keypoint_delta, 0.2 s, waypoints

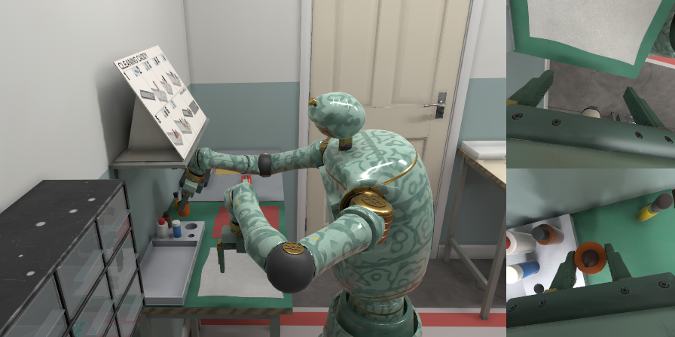R -286 701 1333, -42 91 4, 4 -2 100, 43. L -40 663 886, 0 100 1, 100 0 -3, 110. Base. Camera 788, -1 39 92, 100 3 0

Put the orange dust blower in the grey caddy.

R523502459502500505500501494 L500500500 B500500500
